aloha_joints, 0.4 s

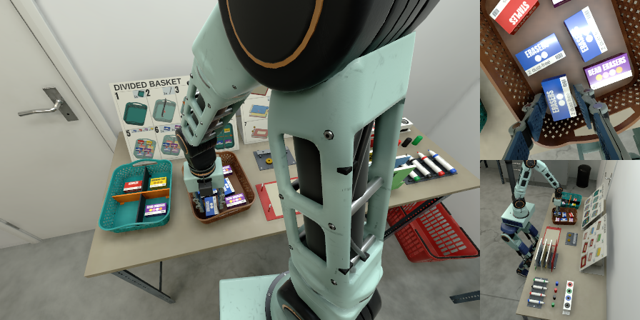R joints -34 15 -1 131 0 34 27, 323 191 43, 0 0 -100, 10 -100 0, 46. Torso joints 331. Base. Camera -2 128 615, 66 -6 -75, -9 -100 0
[-0.591, 0.267, -0.014, 2.284, 0.007, 0.595, 0.474, 0.34, 0.331, 0.000, 0.000, 0.000]

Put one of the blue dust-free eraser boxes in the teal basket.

[-0.591, 0.267, -0.014, 2.285, 0.007, 0.594, 0.474, 0.24, 0.331, 0.000, 0.000, 0.000]
